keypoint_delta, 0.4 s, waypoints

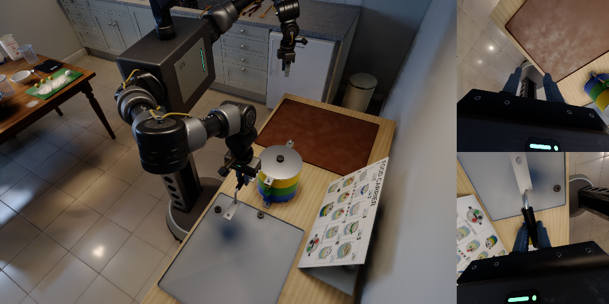R -1 743 527, 0 100 0, -86 0 50, 17. L 231 721 1160, 0 100 0, 10 0 -99, 45. Base. Camera 1013, -5 75 66, 100 7 0

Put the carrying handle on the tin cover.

R607467604485501509514501493 L500500500500500501500500501 B500500500
